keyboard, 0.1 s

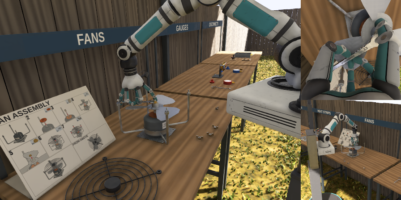R -86 358 917, 10 99 2, -9 3 -100, 11, tips 0 -14 132, 89 -29 145, 7 11 132, -8 11 132, -89 -29 145. Base. Camera 526, -2 35 94, 100 6 0

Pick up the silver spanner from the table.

> d1 x11
